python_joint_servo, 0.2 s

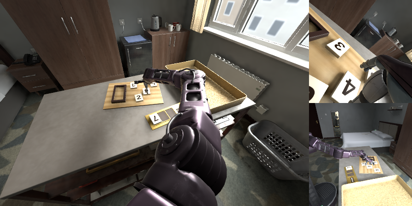R joints 40 80 -56 72 49 -46 62, 450 -618 872, 5 -7 -100, 62 -78 9, 81, tips 13 -11 103, 20 89 104, 5 90 105, -9 34 56, -18 33 50. Torso joints 657. Base. Head -62 46. Camera 89 -75 1380, 33 -61 -72, -88 -48 0
arm.servo_j([0.705, 1.397, -0.983, 1.251, 0.859, -0.801, 1.081])
arm.gripper.move(0.081)
arm.move_thumb(0.013, -0.011, 0.103)
arm.move_index(0.020, 0.089, 0.104)
arm.move_middle(0.005, 0.090, 0.105)
arm.move_ring(-0.009, 0.034, 0.056)
arm.move_little(-0.018, 0.033, 0.050)
torso.move(0.657)
base.move(0.000, 0.000, 0.000)
head.move(-1.073, 0.797)

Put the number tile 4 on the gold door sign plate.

arm.servo_j([0.723, 1.332, -0.980, 1.131, 0.975, -0.805, 0.928])
arm.move_thumb(0.013, -0.012, 0.103)
arm.move_ring(-0.009, 0.034, 0.055)
